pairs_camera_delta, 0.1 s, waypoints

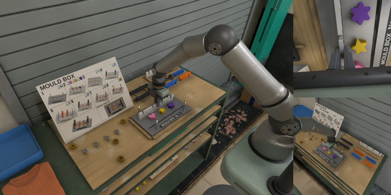R 58 35 1102, -2 76 65, 66 50 -57, 7. Camera 807, 0 -77 -64

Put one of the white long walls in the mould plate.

position x=+0 y=+1 z=+1 rotation rx=+0.7 ry=+0.3 rz=-0.3 grip=-7
